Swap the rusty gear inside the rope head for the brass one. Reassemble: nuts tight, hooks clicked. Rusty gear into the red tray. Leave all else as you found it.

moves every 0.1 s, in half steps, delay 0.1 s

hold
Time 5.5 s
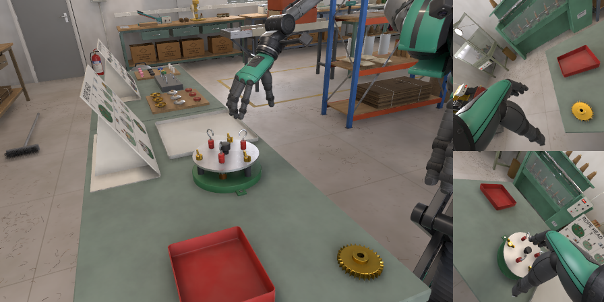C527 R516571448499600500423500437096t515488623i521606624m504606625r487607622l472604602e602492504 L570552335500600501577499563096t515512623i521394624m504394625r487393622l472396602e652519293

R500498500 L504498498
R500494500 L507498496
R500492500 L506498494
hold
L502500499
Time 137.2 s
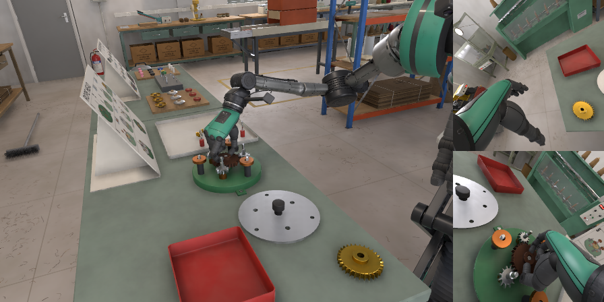C527 R494606443499600500433500426012t517527607i517565608m506544565r490540558l479540552e585575491 L572552334500600501577499563096t515512623i521394624m504394625r487393622l472396602e653519293

R500478500t502520490i504479488m500501498l500501499
R500464500r499501499l500501499
R502450499
R502438495
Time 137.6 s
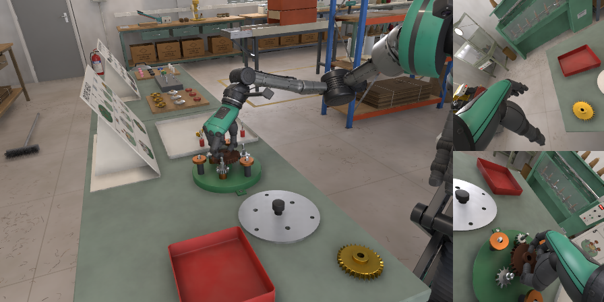C527 R494602443500600500433500426012t516527607i520564608m506544563r490541557l478541551e585574492 L571552334501600501577499563096t515512623i521394624m504394625r487393622l472396602e653519293

R499436478t504521489r500502499
R498442454
R499462430
R499478419
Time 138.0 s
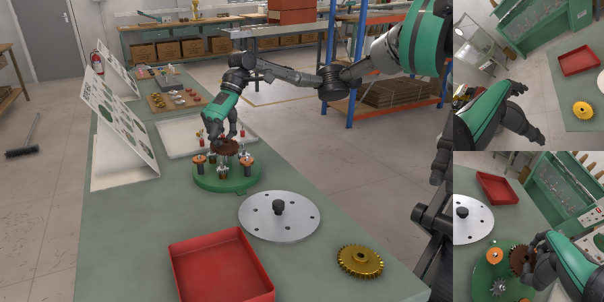C527 R494590437500600500433500426012t516527608i520564608m506545563r490543556l478542551e580570492 L571552334500600501577499563096t515512623i521394624m504394625r487393622l472396602e653519293

R498490412
R498496412
R496502413
R498506412
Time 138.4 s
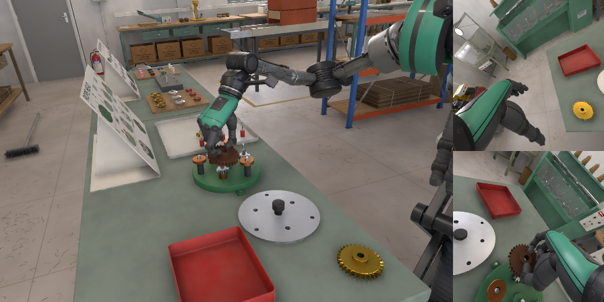C527 R493589417500600500433500426012t516528608i520564608m506545563r490543556l478542551e570565487 L571552334501600500577499563096t515512623i521394624m504394625r487393622l472396602e653519293

R497506411
R497508411
R496510413497502499500
R498512412
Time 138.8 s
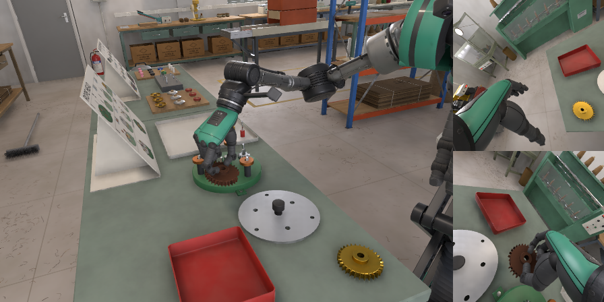C527 R492592399500600500432500426012t517528608i520564608m506545563r490543556l478542551e563567477 L571552334501600500577499563096t515512623i521394624m504394625r487393622l472396602e653519293

R498512412
R497512411
R497512411
R497514411
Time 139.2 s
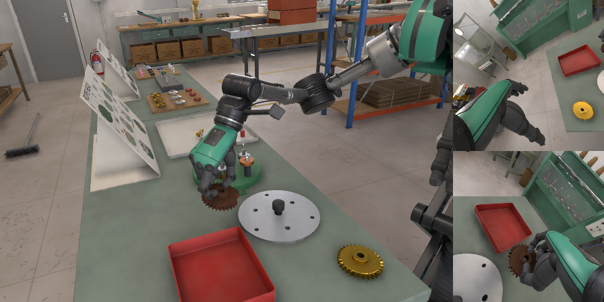C527 R492595382501600500432501427012t517528608i520564608m506545563r490543556l478542551e559570462 L571552334501600500577499563096t515512623i521394624m504394625r487393622l472396602e653519293

R498516412
R498516412
R499516414t504521488
R500516416
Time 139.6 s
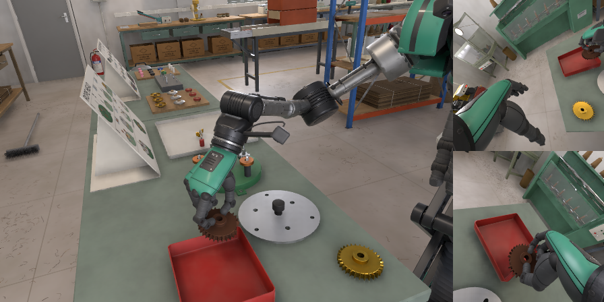C527 R491598366501600500432501427012t517528608i520564608m506545563r490543556l478542551e557571451 L571552334501600501577499563096t515512623i521394624m504394625r487393622l472396602e653519293

R500516429
R500512445499502503500
R499506469
hold
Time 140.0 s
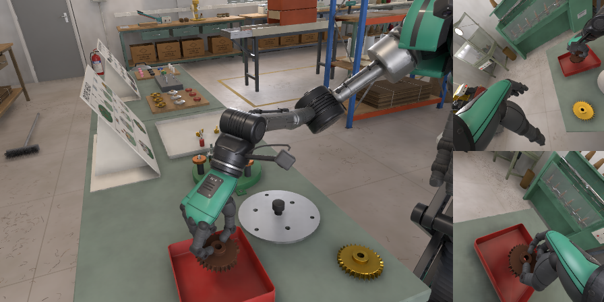C527 R491602353500600500432500427012t517528608i520564608m506545563r490543556l478542551e556571438 L571552334501600501577499563096t515512623i521394624m504394625r487393622l472396602e653519293

R502496499
hold
hold
hold
R500516500
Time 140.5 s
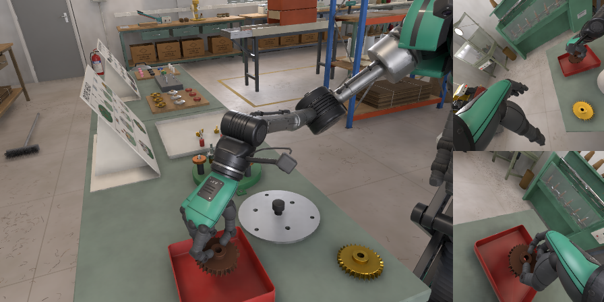C527 R491602353500600500431500427012t517527608i520564608m506545563r490543556l478542551e556571437 L571552334501600501577499563096t515512623i521394624m504394625r487393622l472396602e653519293

R500534500
R503546501
R503540501
R502530499
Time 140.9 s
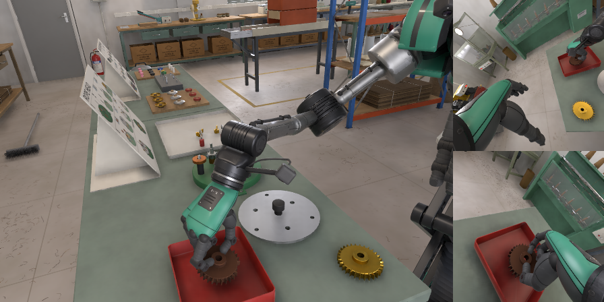C527 R490608353500600500431500427012t517527608i520564608m506545563r490543556l478542551e558573437 L571552334501600501577499563096t515512623i521394624m504394625r487393622l472396602e653519293

R500518500
R501512502
R503510501t503516491i501484491
Rt501506498i500494498
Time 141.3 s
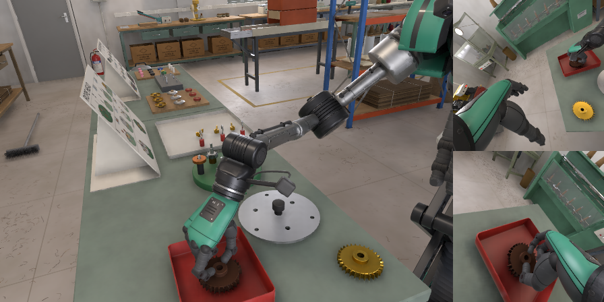C527 R490613353499600499432499427012t517528608i519564608m506545563r490543556l478542551e559574437 L572552334500600501577499563096t515512623i521394624m504394625r487393622l472396602e653519293

R501510502t500499500i501500500
Rt500498500i502501500
Rt499497500i501502500
Rt499497501i500503501
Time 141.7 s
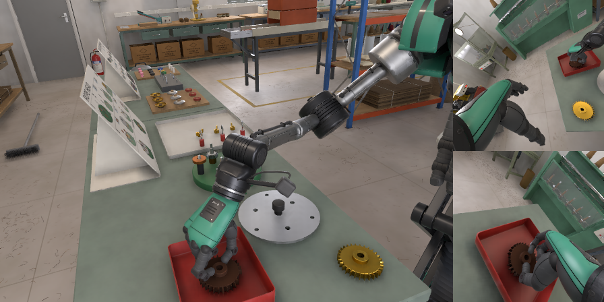C527 R490613353499600499432499427013t518527607i519564608m506545563r490543556l478542551e559574437 L572552334500600501577499563096t515512623i521394624m504394625r487393622l472396602e653519293

Rt499495500i499507500m500500502r500499501l500499501
Rt499495499i498508499m500499506r500500503
Ri498506499m500498507r500499504l501498505
Rt500500499i498501499m500499507r500498507l501499504
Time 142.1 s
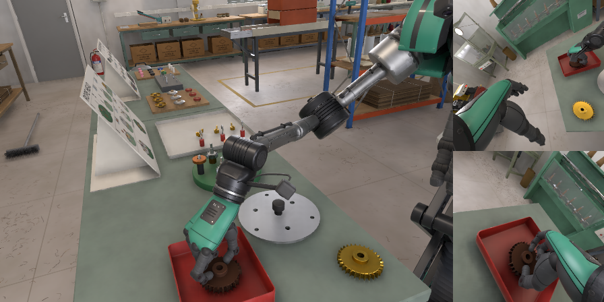C527 R491614353500600500432500427022t516521607i518573608m506544567r490542558l478541552e559574437 L572552334500600501577499563096t515512623i521394624m504394625r487393622l472396602e653519293

Ri499499500m500500505l501498504
Rr500499505l500500504
Rr500500502
Rr500500502l500500502
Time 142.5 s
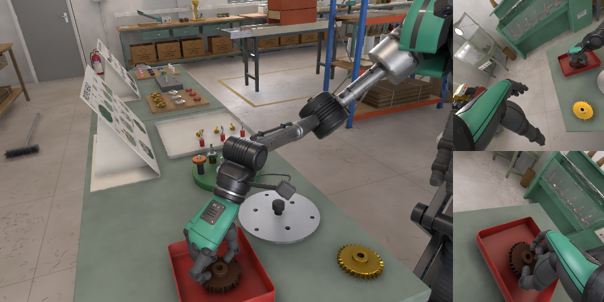C527 R491614353500600500432500427022t516521606i517573608m506543573r490540565l479539558e559574437 L571552334500600501577499563096t515512623i521394624m504394625r487393622l472396602e653519293

Rm500500501
R500496500t500498500i500502500
R500482500
R507466501500498500500
R543460504500494500500
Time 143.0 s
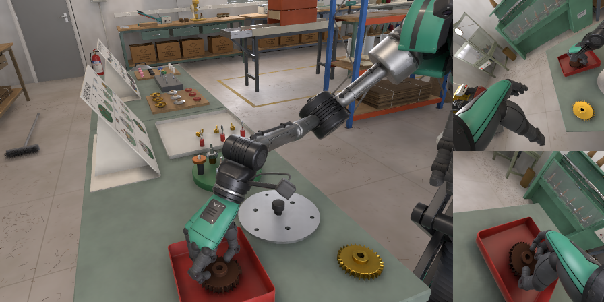C527 R491613353500600500432500427023t516520606i517574608m506543574r490540566l479539559e559574437 L571552334500600501577499563096t515512623i521394624m504394625r487393622l472396602e653519293

R584464509502490499500
R610472511502490499500
R617480510499492498500
R617492510499494498500
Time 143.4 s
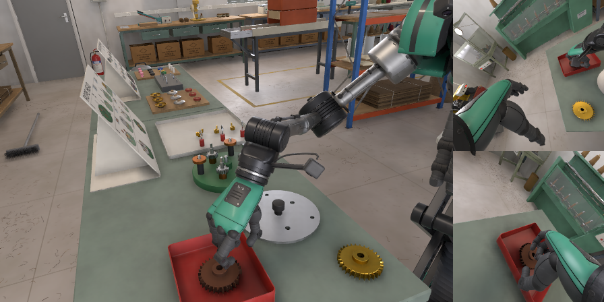C527 R504606354499600500436499424024t516520606i517575608m506543574r490540566l479539559e561577444 L571552334501600501577499563096t515512623i521394624m504394625r487393622l472396602e653519293

R617498510501494497500
R617500510501494497500
R618502511501494497500
R618504511502492499500
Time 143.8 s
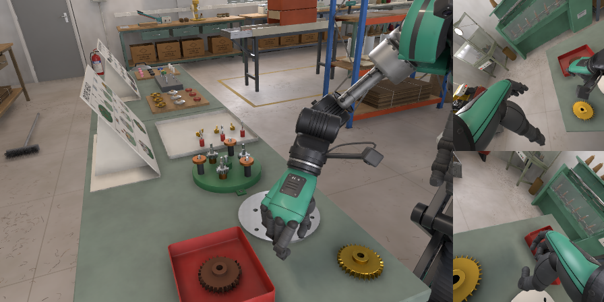C527 R531604356499600499439499421024t517520606i517575608m506543574r490540566l479539559e568583455 L571552334501600501577499563096t515512623i521394624m504394625r487393622l472396602e653519293

R617504510502492499500
R607500508501490497500
R591500508501490497500
R550506505
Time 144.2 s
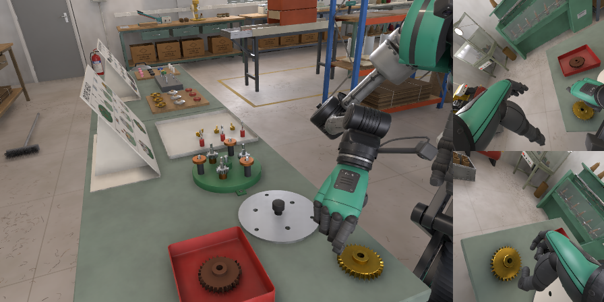C527 R551605358499600500443499418024t517520606i517575608m506543574r490540566l479539559e572585458 L572552334500600501577499563096t515512623i521394624m504394625r487393622l472396602e653519293

R513516500
R494518497
R492512498
R495506498500498500500
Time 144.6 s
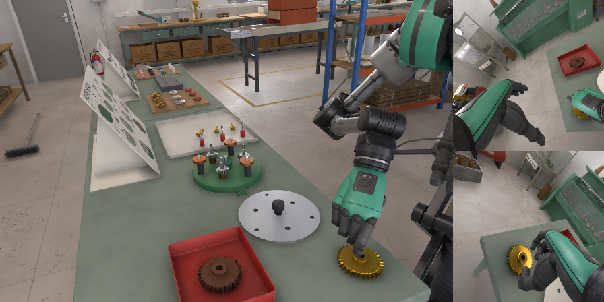C527 R557608358500600500445500416024t517520606i517575608m506543574r490540566l479539559e574587459 L571552334500600501577499563096t515512623i521394624m504394625r487393622l472396602e653519293

hold
hold
hold
R499516494
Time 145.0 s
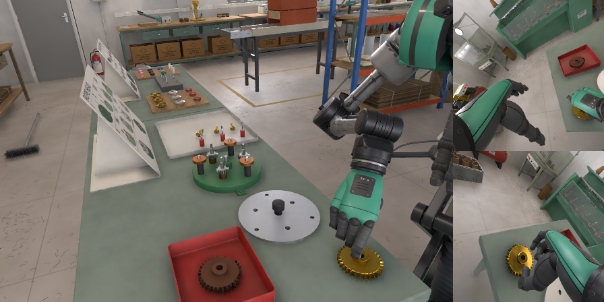C527 R556608358500600500446500416024t517520606i517575608m506543574r490540566l479539559e574586459 L572552334500600501577499563096t515512623i521394624m504394625r487393622l472396602e653519293

R496532488
R498538492
R498530496
R500520500
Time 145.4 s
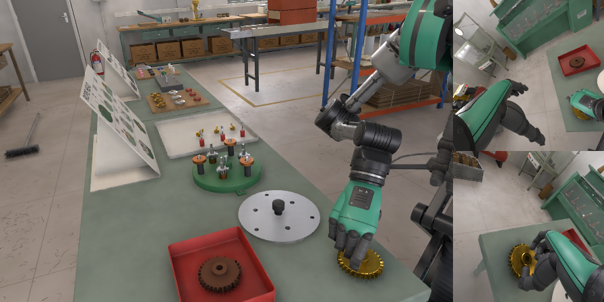C527 R556614356500600500446500416024t517520606i517575608m506543574r490540566l479539559e575587459 L571552334500600501577499563096t515512623i521394624m504394625r487393622l472396602e653519293

R500512500
hold
R501506502
Rt500502501i500498501
Rt500504501i500496501
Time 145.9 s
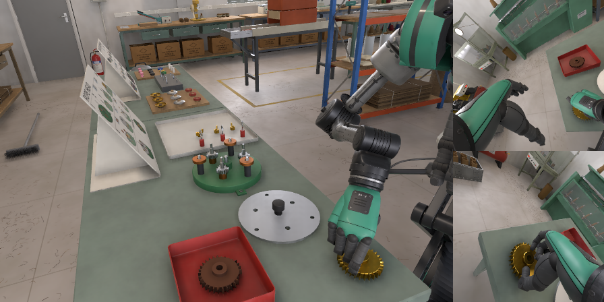C527 R555615356500600499446499416024t516520606i517574607m506543574r490540566l479539559e576588460 L572552334500600501577499563096t515512623i521394624m504394625r487393622l472396602e653519293

hold
Ri500496500
Ri501495500
Rt501503500
Rt501503500i501496501
Rt500504500i500496500
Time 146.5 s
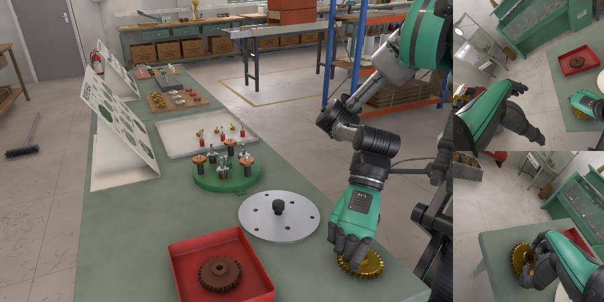C527 R555615356500600500446500416018t517523606i517568607m506543574r490540566l479539559e576588460 L572552334500600501577499563096t515512623i521394624m504394625r487393622l472396602e653519293

Rt500503500i500496500
Rt500498500i500495500
hold
hold
Ri501496501
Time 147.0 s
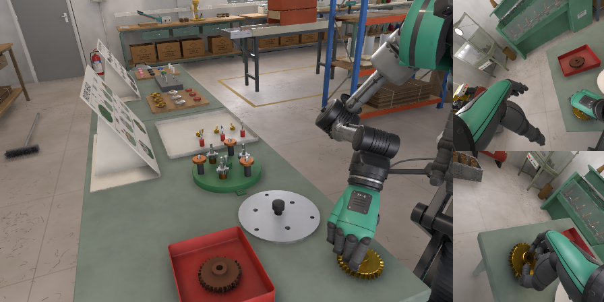C527 R555615356500600499446499416015t517523606i518564607m506543574r490540566l479539559e576588460 L571552334500600501577499563096t515512623i521394624m504394625r487393622l472396602e653519293

Ri501496501
Rt500502500i500499500
Rt501508498i501494497m500500498r500500497l500501498
Rt501513496i502490494m500500497l501500497
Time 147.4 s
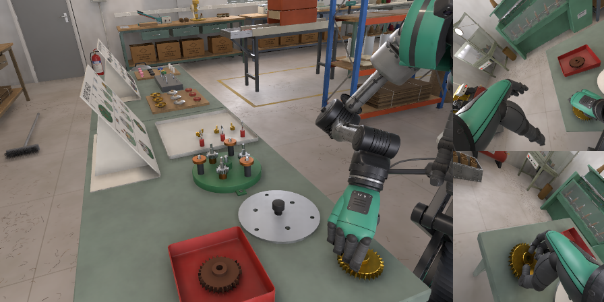C527 R555615356500600499446499416014t517524606i518563607m506543574r490540566l479539559e576588460 L572552334500600501577499563096t515512623i521394624m504394625r487393622l472396602e653519293

Rt501513496i502488494m500500497r500500497l501501497
Rt501513496i502485494m500500497r500500497l501501498
Ri502486494m500500497r500500497l501501498
Rm500500497r500500497l500500498
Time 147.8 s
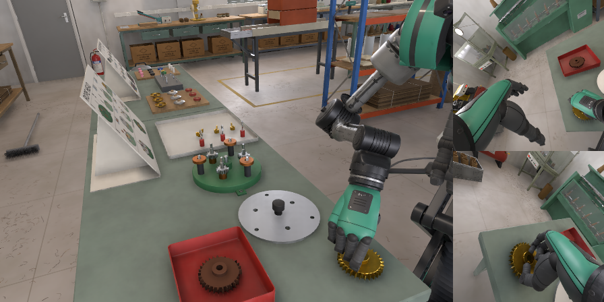C527 R555615356500600500446499416012t517527607i518564608m506543570r490540561l479540555e576588460 L572552334500600501577499563096t515512623i521394624m504394625r487393622l472396602e653519293

hold
Rt501512495m500500497r500501497l500500498
R500506500t502515493i504483491m500500497l500501498
R500498500t502519491i504479488m500500497r500501498
R502488499i501478487m500501498r500501498l500501499
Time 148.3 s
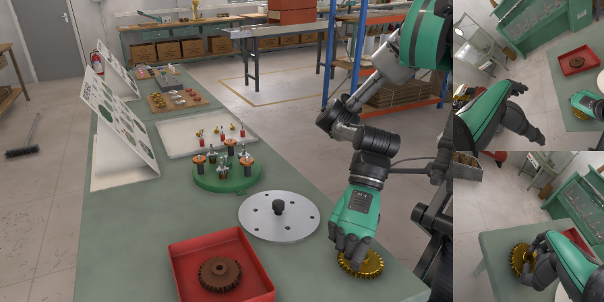C527 R555615356500600500446500416012t518527607i525564608m506543566r490541558l479541552e576588460 L572552334500600501577499563096t515512623i521394624m504394625r487393622l472396602e653519293

R502476499t502519490m500501498l500501499
R499464503t505519490r499501499
R489460517500504500500e482486510
R476458536500506500500
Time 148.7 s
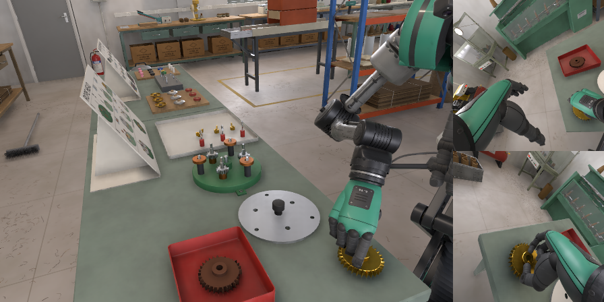C527 R555612356500600500446500416012t516527608i519564609m506544563r490542557l478542551e575587459 L571552334501600501577499563096t515512623i521394624m504394625r487393622l472396602e653519293

R466460550
R461466558500504500500
R458472561
R459474563500504500500
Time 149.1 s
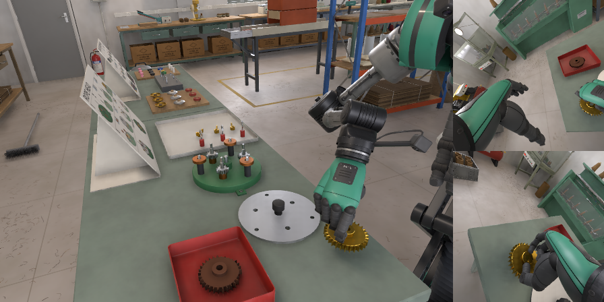C527 R549605366500600500443500418012t517527608i519564609m506544563r490542556l478542551e572582467 L571552334500600501577499563096t515512623i521394624m504394625r487393622l472396602e653519293

R457474564
R457476564
R456478562502502499500
R457480564
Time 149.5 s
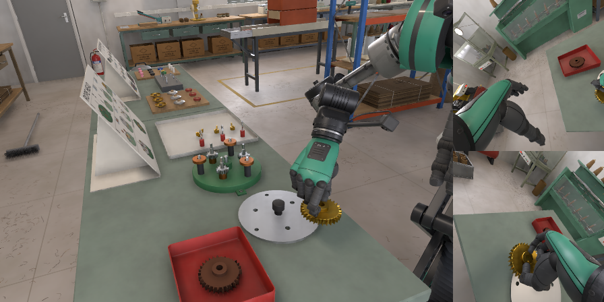C527 R540600379500600500442500419012t517527608i519564609m506544563r490542556l478542551e571574479 L571552334500600501577499563096t515512623i521394624m504394625r487393622l472396602e653519293

R457482564500504500500
R457482564
R457482564
R457482564503502501500
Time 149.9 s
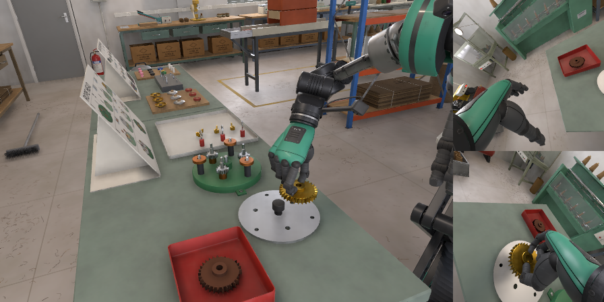C527 R530596393500600499440499420012t517527608i519564609m506544563r490542556l478542551e575565492 L571552334500600501577499563096t515512623i521394624m504394625r487393622l472396602e653519293

R456484565
R455484563500502500500
R456484565500504500500
R457486564
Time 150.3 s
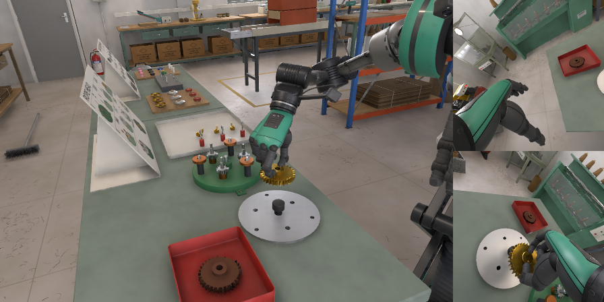C527 R522594405500600500439500421012t517527608i519564609m506544563r490542556l478542551e579564495 L571552334500600501577499563096t515512623i521394624m504394625r487393622l472396602e653519293

R457486564
R456486565500502500500
R456488565500504500500
R456490565
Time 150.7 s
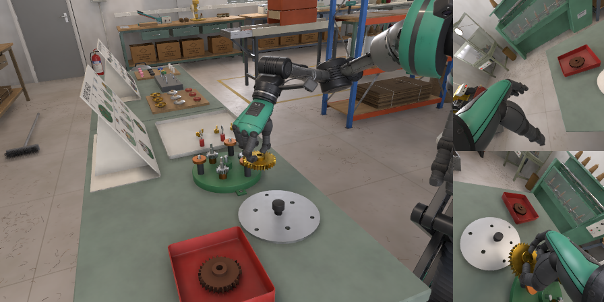C527 R513591418500600499438500422012t517527608i519564609m506544563r490542556l478542551e583566497 L571552334500600501577499563096t515512623i521394624m504394625r487393622l472396602e653519293

R456492565
R455492568503504501500
R446494577503506501500
R445500582500508500500
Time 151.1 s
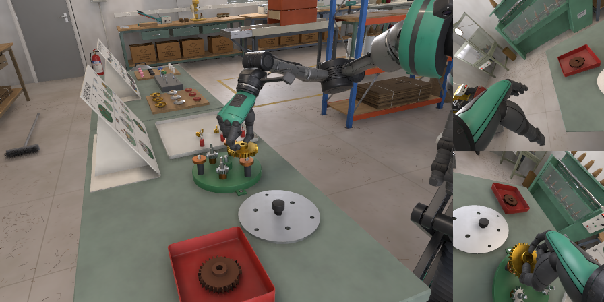C527 R503590434500600500436500424012t517527608i519564609m506544563r490542556l478542551e584566497 L571552334500600501577499563096t515512623i521394624m504394625r487393622l472396602e653519293

R461514558500506500500
R483528523
R494530501
R492522498
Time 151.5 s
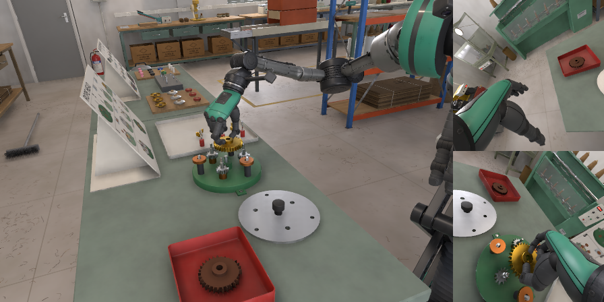C527 R496594444501600500433500426012t517527608i519564609m506544563r490542556l478542551e584566497 L571552334501600501577499563096t515512623i521394624m504394625r487393622l472396602e653519293

R492510498
R496504500
hold
R502498499
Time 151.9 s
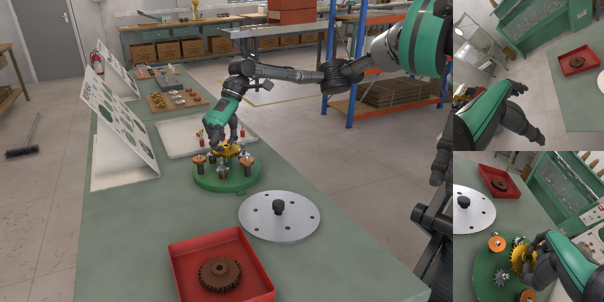C527 R494598443500600500433500426012t517527608i519564609m506544563r490542556l478542551e583566496 L571552334501600501577499563096t515512623i521394624m504394625r487393622l472396602e653519293

hold
hold
hold
R500496500498502501500
R500500500496508497500
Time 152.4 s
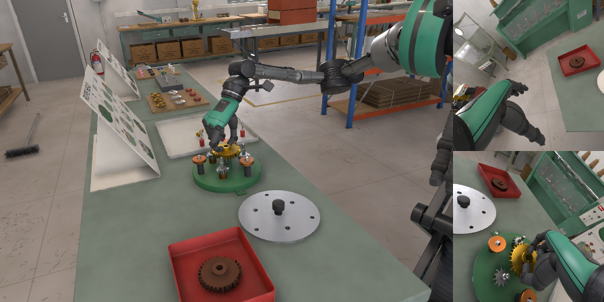C527 R494598443500600500433500426012t517527608i519564609m506544563r490542556l478542551e583567496 L571552334501600501577499563096t515512623i521394624m504394625r487393622l472396602e653519293

R500504500493516495500
R500508500493516495500
R501506502
R501504502e502496504
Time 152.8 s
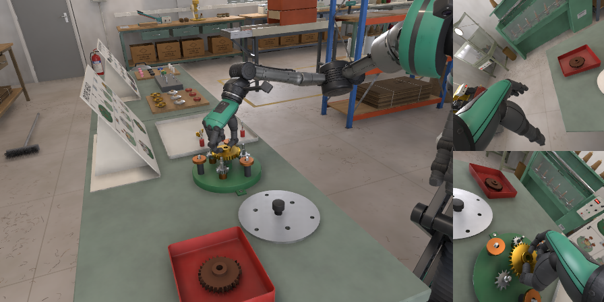C527 R494600443503600496427499432012t517527608i519564609m506544563r490542556l478542551e584568496 L571552334501600501577499563096t515512623i521394624m504394625r487393622l472396602e653519293

R500502500
R500502500
hold
R502500499
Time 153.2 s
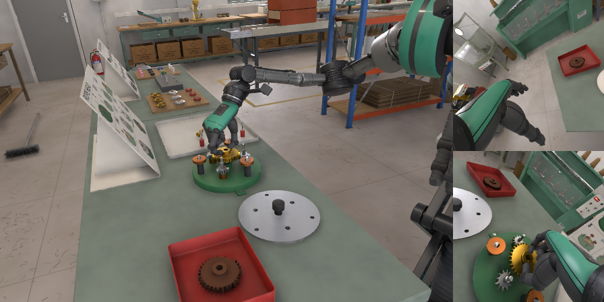C527 R494601443503600496427499432012t517527608i519564609m506544563r490542556l478542551e584568496 L571552334500600501577499563096t515512623i521394624m504394625r487393622l472396602e653519293

R502504499
R502506499
R500508500
R500506500
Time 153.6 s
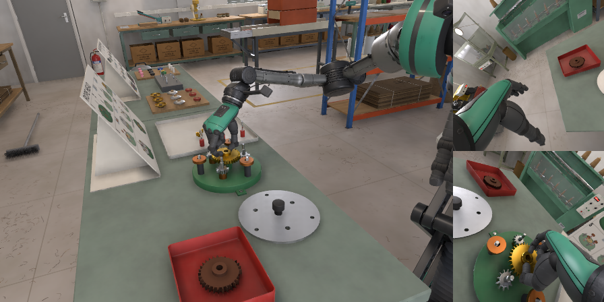C527 R494602443503600496427499432012t517527608i518564609m506544563r490542556l478542551e585568496 L571552334501600501577499563096t515512623i521394624m504394625r487393622l472396602e653519293

R502504499
R502504499
R502504499
R502508499t502512495i502487493
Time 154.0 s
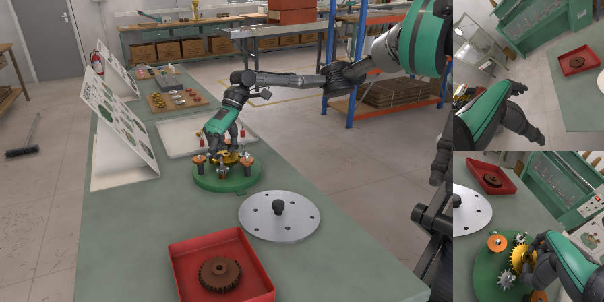C527 R494604443503600496427499432012t517527608i518564609m506544563r490542556l478542551e585569496 L571552334500600501577499563096t515512623i521394624m504394625r487393622l472396602e653519293

Rt500501500i500498500
Rt500499500i500501500
Rt500498500i500502500
Rt500497500i500502499
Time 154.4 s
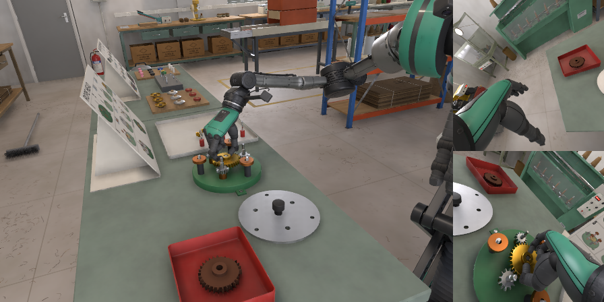C527 R494605443502600496427499432013t517526608i518565610m506544563r490542556l478542551e585569496 L571552334500600501577499563096t515512623i521394624m504394625r487393622l472396602e653519293

Rt500497500i500502499
Rt499494499i499507499m500499504r500499502l500499501
Rt500497499m500500506r500499504l500500503
Rt500499499i499504499m500500506l500499503
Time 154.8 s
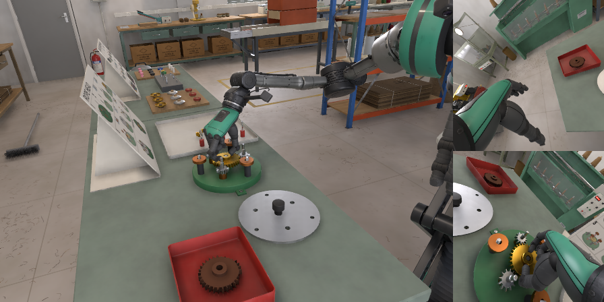C527 R494605443503600496427499432019t517522608i518569608m506544564r490542557l478542551e585569496 L571552334500600501577499563096t515512623i521394624m504394625r487393622l472396602e653519293

Rm500500506r500499506l501497504
Rm500500505l501498505
Rr500500504
Rr500500502
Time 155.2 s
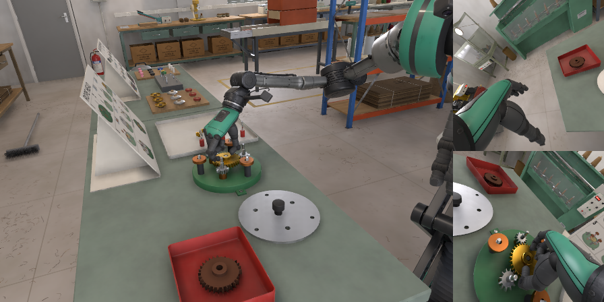C527 R494605443503600496427499432022t517521607i517573608m506543572r490540563l479539557e585569496 L571552334500600501577499563096t515512623i521394624m504394625r487393622l472396602e653519293

Rm500500501r500500502l500500501
hold
R500492500t500499500i499502500
R500476500
R487462493501502502500t499495500i499504500
